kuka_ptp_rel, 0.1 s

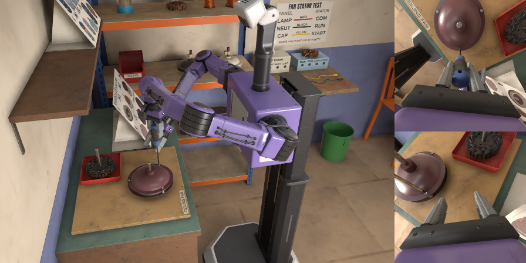R joints 94 82 62 134 39 37 26, 464 -203 85, 57 41 -71, 58 -81 0, 66. L joints 114 1 77 81 86 99 92, 446 -97 225, -1 -2 -100, 73 -68 0, 33. Torso joints 737. Base. Camera 510 1072 988, -17 -82 -55, -98 21 -1

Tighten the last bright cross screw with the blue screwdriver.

L: PTP_REL {A1 -0.26, A2 0.03, A3 0.15, A4 0.09, A5 -0.42, A6 -0.11, A7 9.21}
L: GRIP(0.0)
